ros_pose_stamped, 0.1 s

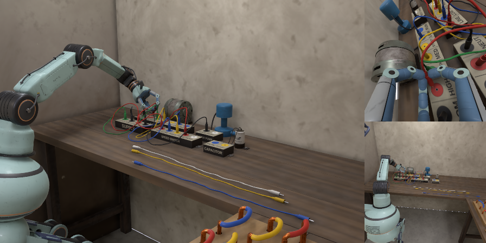R 633 -55 77, 8 -80 -60, -54 47 -70, 6, tips 0 -9 131, 12 8 133, -9 -1 131. Base. Camera -757 -1470 560, 72 64 -26, 67 -75 -1
pose: {position: {x: 0.6325, y: -0.0546, z: 0.0770}, orientation: {x: 0.270, y: -0.852, z: 0.439, w: 0.095}}
gripper: {position: 0.0057}
thumb: {thumb_x: 0.0000, thumb_y: -0.0092, thumb_z: 0.1312}
index: {index_x: 0.0116, index_y: 0.0080, index_z: 0.1334}
middle: {middle_x: -0.0094, middle_y: -0.0006, middle_z: 0.1315}
base: {forward: 0.0000, left: 0.0000, turn_left: 0.000}

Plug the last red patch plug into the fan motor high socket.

pose: {position: {x: 0.6324, y: -0.0551, z: 0.0765}, orientation: {x: 0.272, y: -0.851, z: 0.440, w: 0.095}}
gripper: {position: 0.0000}
thumb: {thumb_x: 0.0000, thumb_y: -0.0023, thumb_z: 0.1263}
index: {index_x: -0.0032, index_y: -0.0019, index_z: 0.1225}
middle: {middle_x: 0.0047, middle_y: -0.0025, middle_z: 0.1225}
base: {forward: -0.0001, left: -0.0003, turn_left: 0.000}
